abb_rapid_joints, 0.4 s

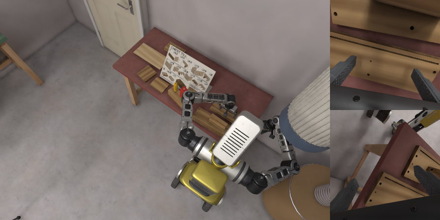R joints 63 33 -60 86 90 -101 6, 444 -129 103, -27 27 -92, -63 67 38, 110. L joints 77 34 -86 93 78 -81 -124, 484 114 73, 8 -10 -99, 6 99 -9, 110. Torso joints 398. Base. Camera -346 71 1580, 34 26 -90, 58 -81 -2
T_ROB_R: MoveAbsJ [63.5,33.5,-60.4,86.2,89.8,-100.7,5.6], vmax, fine, tool0;
T_ROB_R: g_MoveTo 110.0;
T_ROB_L: MoveAbsJ [77.2,33.6,-85.6,93.0,77.9,-80.6,-124.0], vmax, fine, tool0;
T_ROB_L: g_MoveTo 110.0;
Set_torso [397.6];
Set_base [0.0,0.0,0.0];

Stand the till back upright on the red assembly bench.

T_ROB_R: MoveAbsJ [66.2,28.9,-62.4,79.3,89.4,-100.4,-34.3], vmax, fine, tool0;
T_ROB_L: MoveAbsJ [76.7,34.9,-83.4,83.9,86.1,-83.4,-134.9], vmax, fine, tool0;
Set_base [0.1,0.0,0.0];
